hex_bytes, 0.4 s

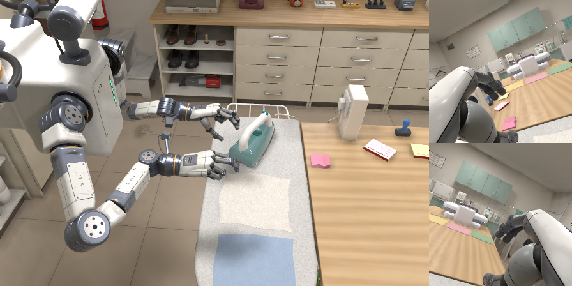R 21 743 727, 76 65 9, 65 -73 -20, 56, tips 15 12 124, 24 82 125, 6 82 125, -10 40 66, -21 39 60. L 31 762 931, 68 69 -24, -73 68 -7, 56, tips 15 -11 124, 24 -82 126, 7 -82 125, -10 -40 66, -22 -39 59. Camera 1875, -1 66 75, 100 2 0

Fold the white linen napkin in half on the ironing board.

7745199AC8DD6B75F36A380080080080080080080080080080080080080080080079A9ED9E67C95DF9126AD800800800800800800800800800800800800800800800
